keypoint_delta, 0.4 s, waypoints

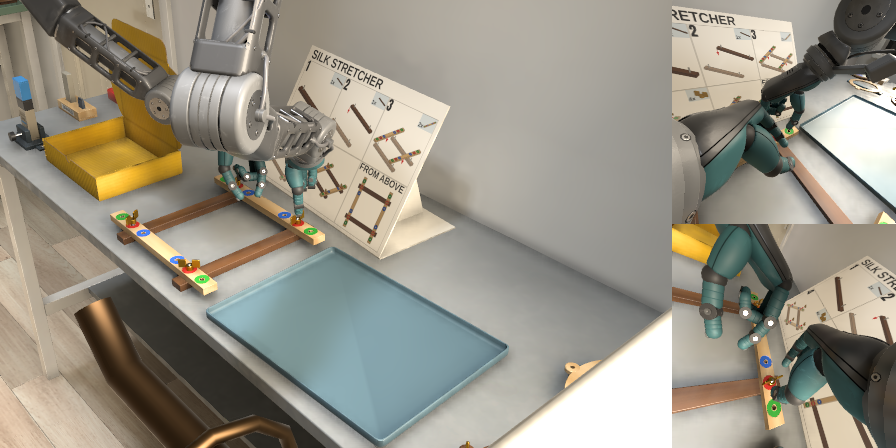R -70 726 1308, 0 100 1, -9 -1 100, 22, tips 15 22 124, 15 73 126, 6 44 74, -10 40 66. L -159 694 1290, 21 78 -58, -94 -1 -35, 9, tips 15 -30 124, 16 -63 125, 7 -43 74, -10 -40 66. Base. Camera 1599, 0 51 86, 100 0 0

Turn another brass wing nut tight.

R504500497499500503500500494t500500500i500500500m500500500r500500499 L500501500496499498504499501t500500500i500500500m500500499r500501500 B500503500
